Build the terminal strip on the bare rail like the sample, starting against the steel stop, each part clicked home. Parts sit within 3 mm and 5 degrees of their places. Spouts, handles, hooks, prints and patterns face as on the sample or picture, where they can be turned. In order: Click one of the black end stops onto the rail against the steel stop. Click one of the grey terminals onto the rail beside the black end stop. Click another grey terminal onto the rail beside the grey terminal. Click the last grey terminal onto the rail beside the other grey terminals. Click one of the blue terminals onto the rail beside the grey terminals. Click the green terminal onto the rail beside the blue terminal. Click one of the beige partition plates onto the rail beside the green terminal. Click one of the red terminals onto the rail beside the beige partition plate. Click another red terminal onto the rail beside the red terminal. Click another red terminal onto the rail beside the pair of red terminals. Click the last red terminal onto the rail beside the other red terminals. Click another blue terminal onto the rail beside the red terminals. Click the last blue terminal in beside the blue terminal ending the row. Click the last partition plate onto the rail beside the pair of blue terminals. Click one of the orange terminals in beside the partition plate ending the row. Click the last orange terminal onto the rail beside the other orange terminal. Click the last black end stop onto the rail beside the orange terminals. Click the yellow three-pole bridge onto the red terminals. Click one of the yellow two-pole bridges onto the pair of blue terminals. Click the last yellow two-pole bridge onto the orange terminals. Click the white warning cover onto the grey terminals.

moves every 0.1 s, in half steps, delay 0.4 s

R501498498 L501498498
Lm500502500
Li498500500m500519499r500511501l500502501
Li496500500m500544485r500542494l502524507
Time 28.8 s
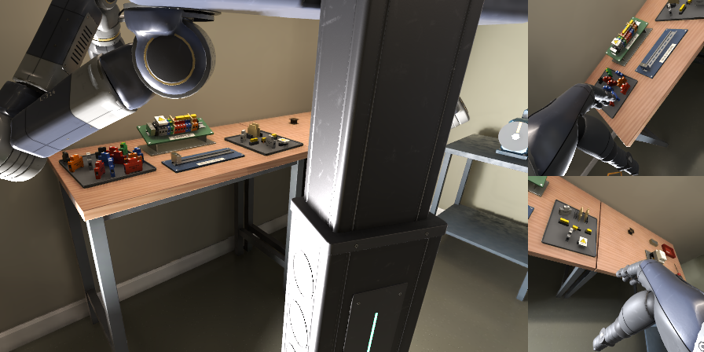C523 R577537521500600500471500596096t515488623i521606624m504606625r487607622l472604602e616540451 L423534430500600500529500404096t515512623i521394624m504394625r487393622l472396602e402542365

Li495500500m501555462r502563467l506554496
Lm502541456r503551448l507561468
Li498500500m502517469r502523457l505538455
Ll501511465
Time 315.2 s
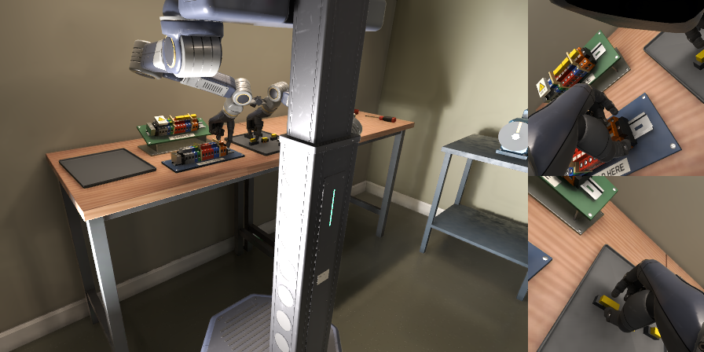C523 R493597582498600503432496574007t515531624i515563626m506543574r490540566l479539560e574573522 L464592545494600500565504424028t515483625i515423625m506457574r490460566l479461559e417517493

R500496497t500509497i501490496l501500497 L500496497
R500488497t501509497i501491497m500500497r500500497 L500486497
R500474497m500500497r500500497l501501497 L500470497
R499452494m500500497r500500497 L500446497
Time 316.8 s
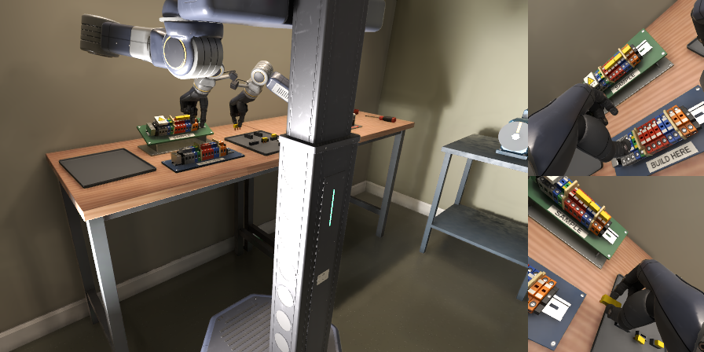C523 R475578561498600503433496575001t515535624i516557625m506544564r490541557l478541551e560570541 L441570528495600500565503424028t515483625i515423625m506457574r490460566l479461559e395502467

R442506431 L411500432500500497500e513480360
R455512446499500502500 L411500432e527478368
R469518461 L412498434e536476379
R484518478 L412498434501500498500e546474397
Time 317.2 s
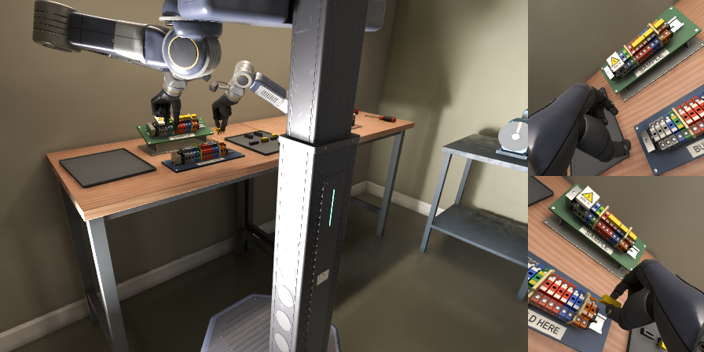C523 R460578545498600503435496576001t515535624i516557625m506545563r490543556l478542551e541569546 L421570513497600500565502424028t515483625i515423625m506457574r490460566l479461559e388498437

R496516492500500500500 L414498435e548490403
R501510498 L415500436e545506421
L421502443500500500500e538498443
L435508451e527496465
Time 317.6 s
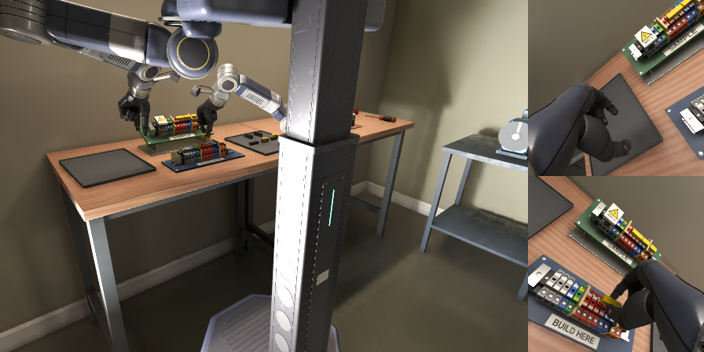C523 R449581533498600503435496576001t515535624i516557625m506545563r490543556l478542551e528567545 L401570499498600500564501424028t515483625i515423625m506457574r490460566l479461559e393493408

L451514463e516500479
L474518478
L492516491
L500510497
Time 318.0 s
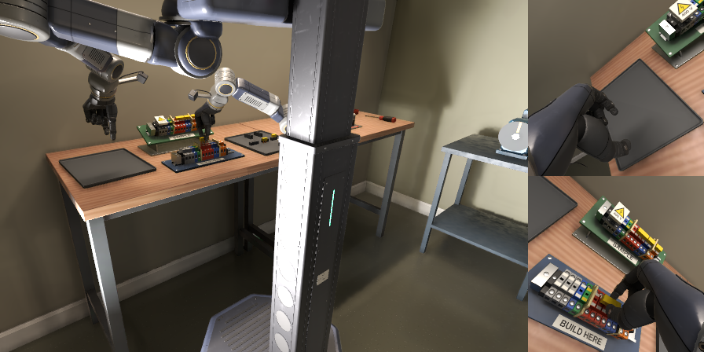C523 R448583531498600503435497576001t515535624i516557625m506545563r490543556l478542551e528568544 L382570485499600501564501424028t515483625i515423625m506457574r490460566l479461559e403491391

hold
hold
hold
hold
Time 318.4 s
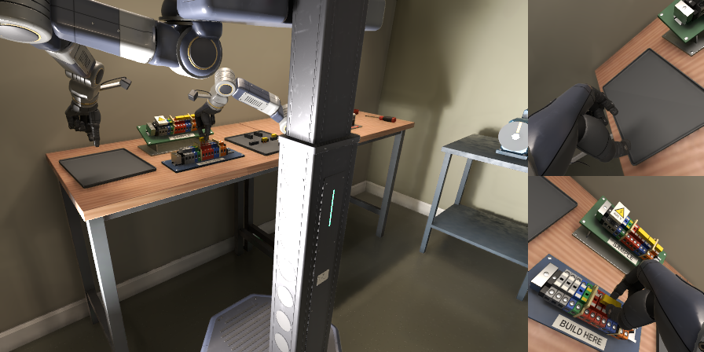C523 R448583531498600503435497576001t515535624i516557625m506545563r490543556l478542551e528568544 L375574480499600500564501423028t515483625i515423625m506457574r490460566l479461559e405492387

hold
R505500504 L506496502
hold
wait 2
R504500498503504502500
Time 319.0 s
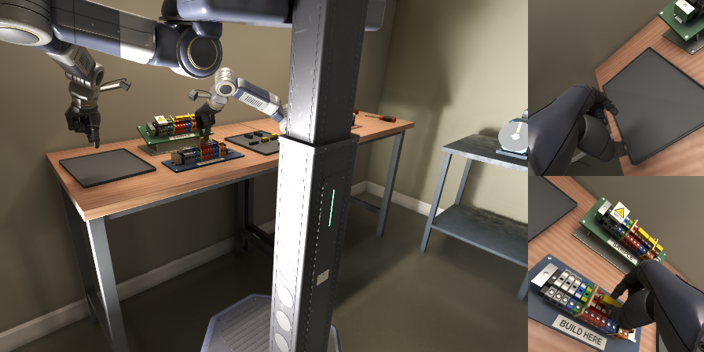C523 R448583531498600503435497576001t515535624i516557625m506545563r490543556l478542551e528568544 L375574480499600500564501423028t515483625i515423625m506457574r490460566l479461559e405493387

R505500496505506506500
R505502496505504506500
hold
R503504500
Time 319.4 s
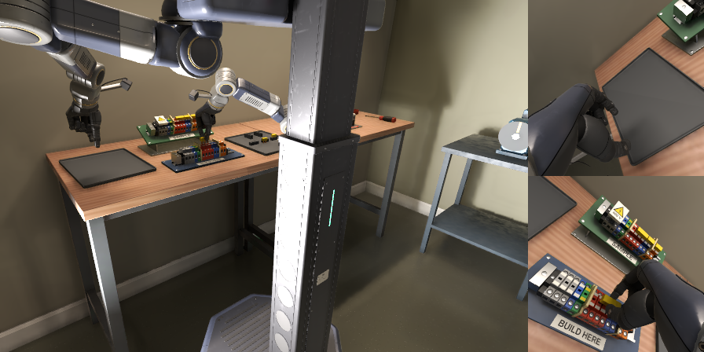C523 R449583532498600503435497576001t515535624i516557625m506545563r490543556l478542551e529568544 L375574480499600500564501423028t515483625i515423625m506457574r490460566l479461559e405493387

R502506501
R502508501
R503506500
hold
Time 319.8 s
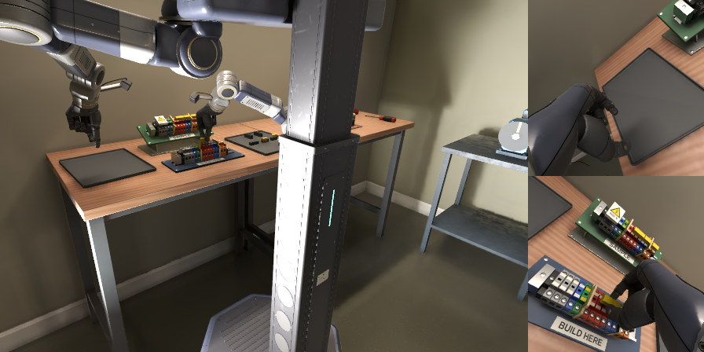C523 R449584532495600506438492578001t515535624i516557625m506545563r490543556l478542551e530569543 L375574480499600500564501423028t515483625i515423625m506457574r490460566l479461559e405493387

R503500500
R503500500
hold
Rt502510497i502490496
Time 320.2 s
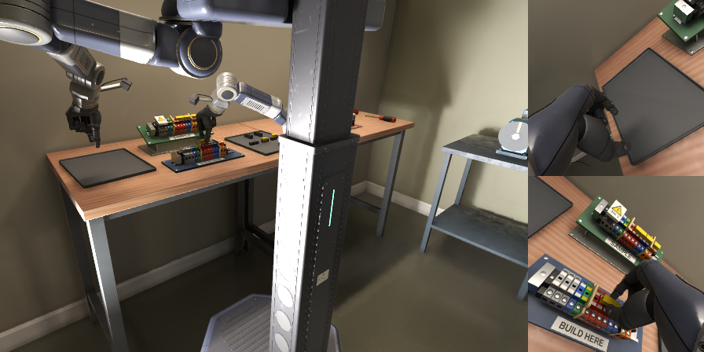C523 R449585532495600506438492578001t515535624i516557625m506545563r490543556l478542551e531570543 L375574480499600500564501423028t515483625i515423625m506457574r490460566l479461559e405493387

R503502500t502515495i503485494
R503506500t502512496i502489496
Rt500504499i500497499
Rt500499500i499501500
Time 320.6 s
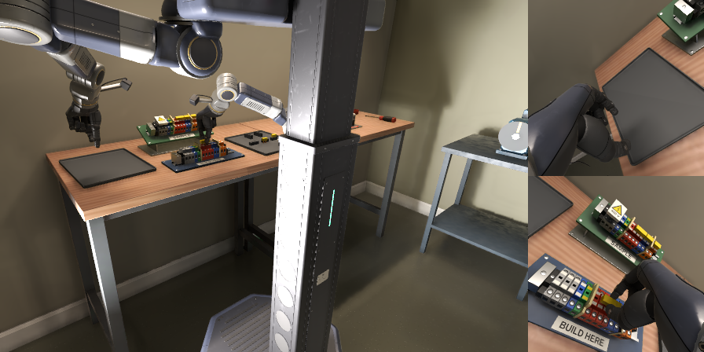C523 R449586532495600506438492578001t515535624i516557625m506545563r490543556l478542551e531570543 L375574480499600500564501423028t515483625i515423625m506457574r490460566l479461559e405493387

Rt500497500i499502500
Rt500496500i499503500
Rt500496500i499504500
Ri500506500m500499505r500498504l501498503
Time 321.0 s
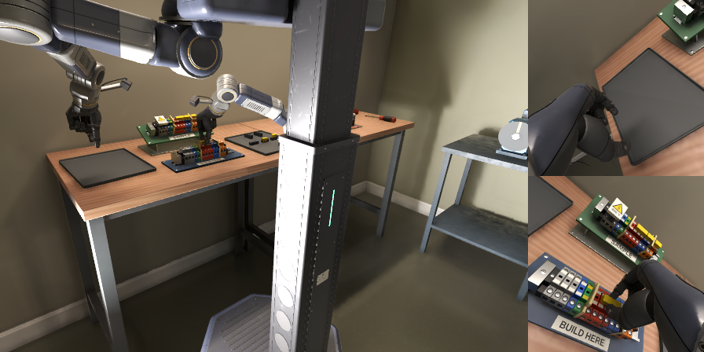C523 R449587532495600506438492578001t515535624i516557625m506545563r490543556l478542551e531570542 L375574480499600500564501423028t515483625i515423625m506457574r490460566l479461559e405493387

Rt500497500m500499504l500499503
Ri500503500m500499508r500498507l500499504
Rr500500504l500499502
Rt500499501m500501504r500500504l501498504
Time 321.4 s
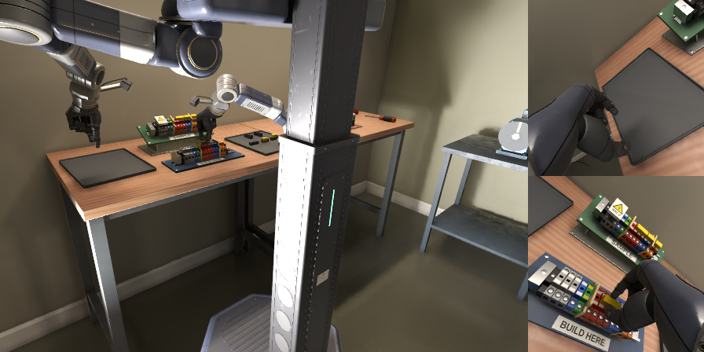C523 R449587532495600506438492578007t515531624i515561625m506545563r490543556l478542551e531570542 L375574480499600500564501423028t515483625i515423625m506457574r490460566l479461559e405493387

R503488500m500500502r500500502
R504478498498500499500m500500502r500500502l501499503e486490512
R509478492495498496500m500500502r500500502e484490511
R514484485492498494500m500500502e488494506
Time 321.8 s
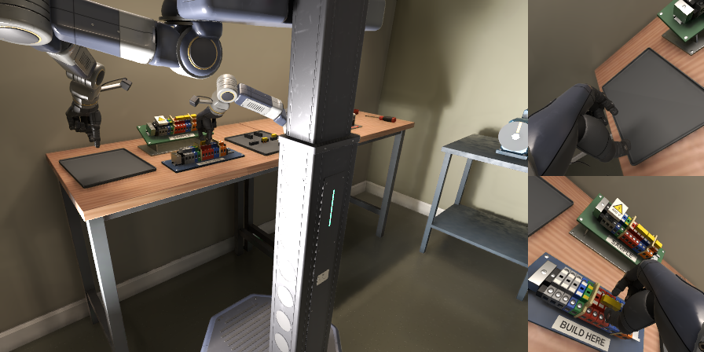C523 R449586532495600506438492578011t515528624i515566625m506543570r490541562l478540555e531570542 L375574480499600500564501423028t515483625i515423625m506457574r490460566l479461559e405493387

R515498484493498492500r500499501
R512510487495498494500
R508516493497498498500
R504518501
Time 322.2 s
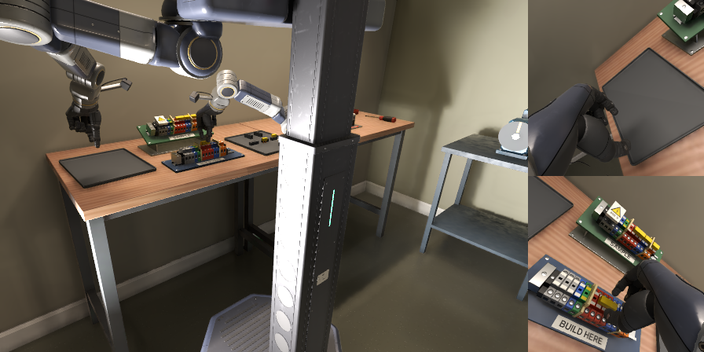C523 R449583531496600504437494578012t515528625i515566625m507543573r490541565l479539559e529569544 L375574480499600500564501423028t515483625i515423625m506457574r490460566l479461559e405493387

R504522501
R503530500
R503534500
R504536498i499504502
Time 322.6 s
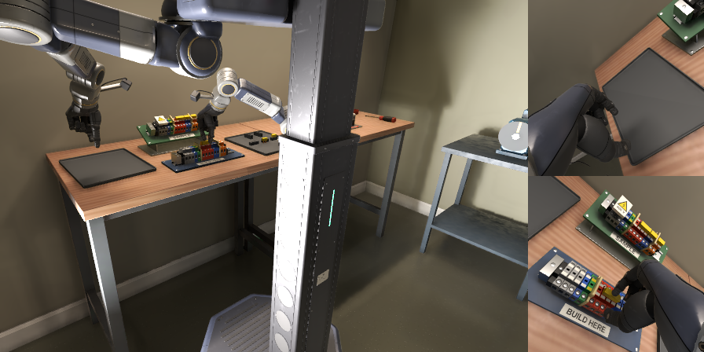C523 R451584528500600500436499577012t515528625i515565625m507543574r490540566l479539559e529569543 L375574480499600500564501423028t515483625i515423625m506457574r490460566l479461559e405493387

R505538496
R506536495i498507504
R508524493i498509504
R509512492i498510504
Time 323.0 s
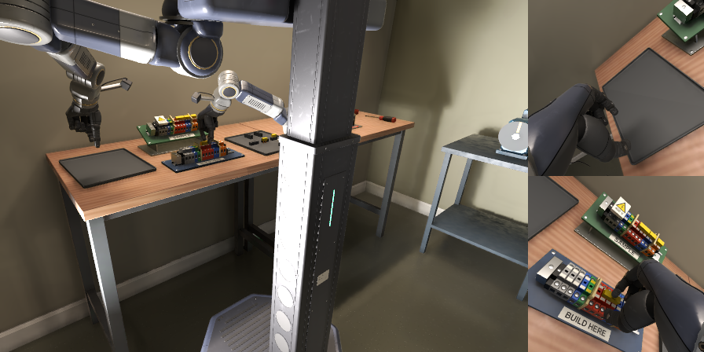C523 R451585529497600502436496577010t515528625i516562623m507543574r490540566l479539559e531570542 L376574480499600500564501423028t515483625i515423625m506457574r490460566l479461559e405493388

R506502495i498510503
R506494499
R497490510i499507501
R490490517500500500500i500502500
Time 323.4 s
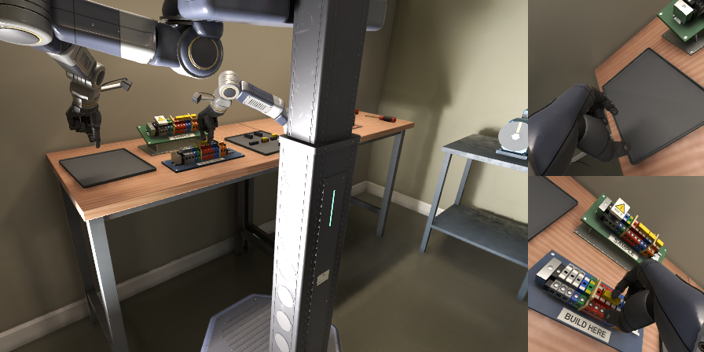C523 R451585529496600502436496577010t515528625i515562625m507543574r490540566l479539559e531570542 L375574479499600500564501423028t515483625i515423625m506457574r490460566l479461559e404493388

R488502516503500502500i501496499e500492510 L504498498500500500500
R493514510503500502500i501495498e509498504
R499518504503500502500e512504497
R502518501e512508494
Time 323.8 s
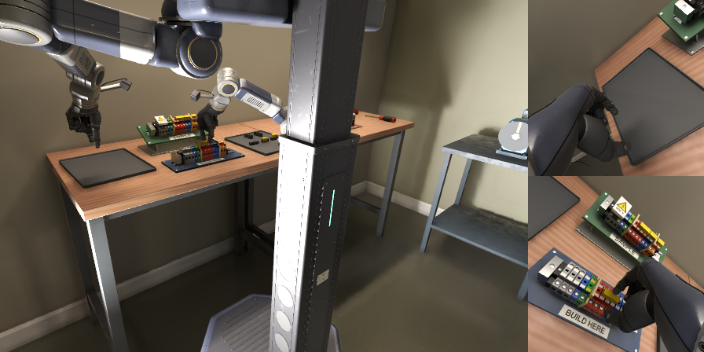C523 R451583529500600500436500577015t515528625i514571627m507543574r490540566l479539559e529569543 L375574480499600500564501423028t515483625i515423625m506457574r490460566l479461559e405493388

Re507504498
hold
hold
Rt500505500i500497500
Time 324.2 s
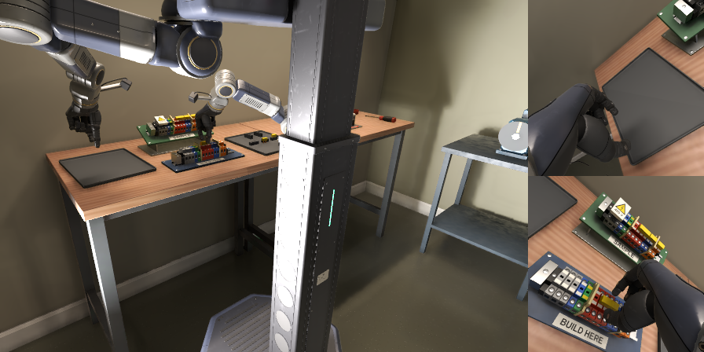C523 R449586532498600503436497577012t515528625i515566625m507543574r490540566l479539559e530569544 L375574480499600500564501423028t515483625i515423625m506457574r490460566l479461559e405493387

Ri500496500
Rt500505500i500496500
Rt500505500i500495500
Ri500495500
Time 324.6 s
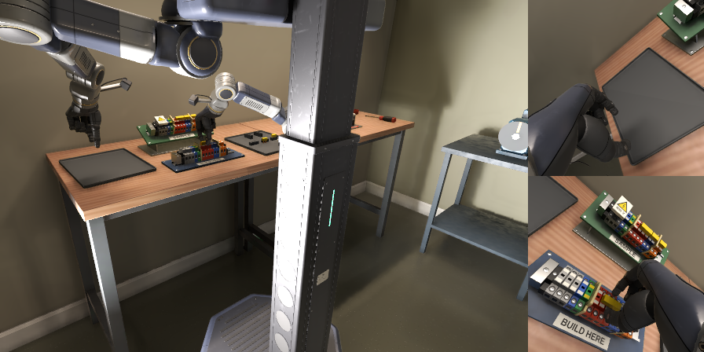C523 R449587532498600503436497577012t515528625i515566625m507543574r490540566l479539559e530569543 L375574480499600500564501423028t515483625i515423625m506457574r490460566l479461559e405493387

R503500500t501505499i501495499
Rt501511496i502491497m500500497r500500498l500501498
Rt501515494i502488495r500500497l501500497
R503498500t501512496i502489496m500500497r500500497l501500497
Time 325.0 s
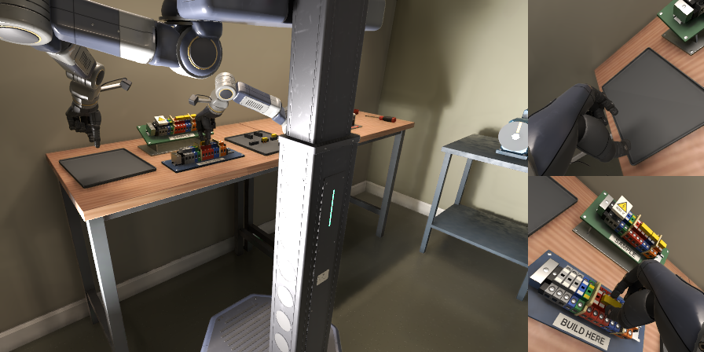C523 R449587532498600503436497577003t515534625i515560625m507543574r490540566l479539559e530569543 L375574480499600500564501423028t515483625i515423625m506457574r490460566l479461559e405493387

R502496501t501514495i502487495m500500497r500500497l501500497
R502494501t501515495i502486495m500500497r500500497
Rt501517494m500500497r500500497l500500498
Ri502486495m500500497r500500497l500500498
hold
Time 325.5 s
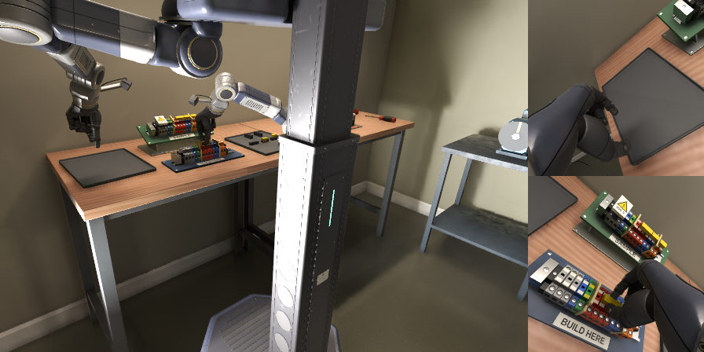C523 R449587532498600503436497577000t515536624i516558625m507543571r490540563l479539556e530569543 L375574480499600500564501423028t515483625i515423625m506457574r490460566l479461559e405493387

Rt502516494m500500497r500501497l500501498
Rt501512496i502490496r500501499l500501499
R503494500t500504499i500497499m500500501r500500501l500500501
R503492500t500499500i500501500
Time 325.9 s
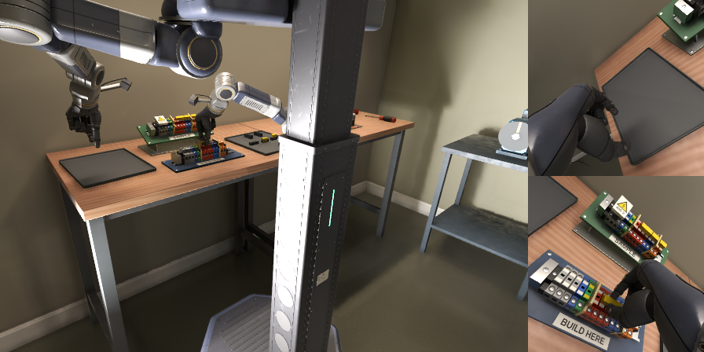C523 R449587532498600503436497577000t515536624i516558625m507544568r490540560l479539554e530569543 L375574480499600500564501423028t515483625i515423625m506457574r490460566l479461559e405493387

R503492500t500498500i500502500
R503490500t500497500i500503500
R503482500t500496500i499505500
R508472503t500495500i499505500m500500502r500500502l500500502
R522470517t500496500l501499503
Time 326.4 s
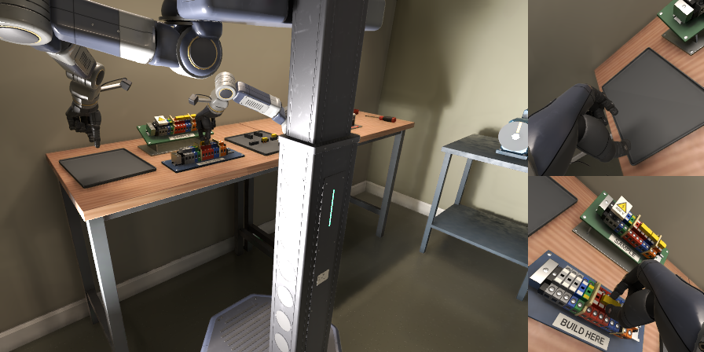C523 R449586532498600503436497577002t515534625i516559625m507544567r491540559l479539553e530569543 L375574480499600500564501423028t515483625i515423625m506457574r490460566l479461559e405493387

R539474537i500502500m500500502
R561484559500502500500m499500502r500500502l500500502e567506508
R574492571i500501500m499500502l500500502e590510498
R581496576500502500500m500500502r500500502e596512485
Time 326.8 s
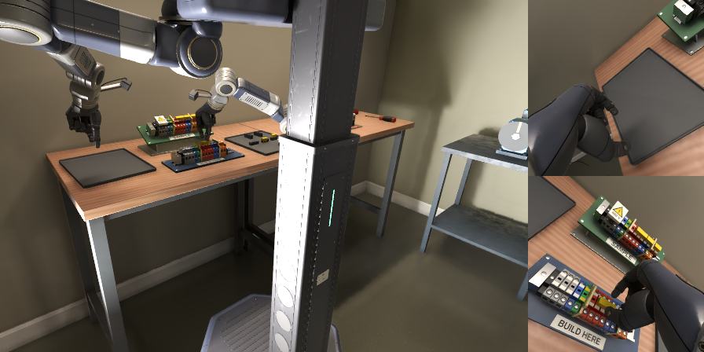C523 R449582532498600503436497577008t515530624i515563625m507544568r491540560l479539554e528568544 L375574480499600500564501423028t515483625i515423625m506457574r490460566l479461559e405493387

R581498576500504500500m500500502r500500502l500500502e594510476
R581500576500506500500m500500502e587506471
R579500577m500500502r499500502e581502469
R581500579500504500500m500500502l500500501e573498467
